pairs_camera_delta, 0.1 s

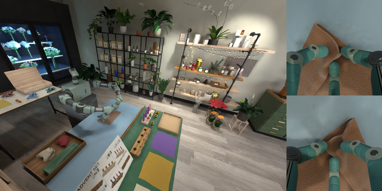R -519 313 1372, -50 64 59, -8 -71 70, 25, tips 0 -21 147, 17 10 147, -18 10 146. L -433 207 1561, -49 64 59, 71 -9 70, 25, tips 0 21 147, 17 -10 146, -18 -10 146. Base. Camera 1039, 6 -85 -51

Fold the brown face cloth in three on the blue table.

R: position x=+3 y=+1 z=-1 rotation rx=-0.5 ry=+0.8 rz=-1.3 grip=+14 thumb thumb_x=+0 thumb_y=-7 thumb_z=+0 index index_x=+7 index_y=+4 index_z=+0 middle middle_x=-7 middle_y=+4 middle_z=+1 | L: position x=+4 y=+1 z=-2 rotation rx=-0.5 ry=+0.8 rz=-1.3 grip=+14 thumb thumb_x=+0 thumb_y=+7 thumb_z=+0 index index_x=+7 index_y=-4 index_z=+0 middle middle_x=-7 middle_y=-4 middle_z=+1
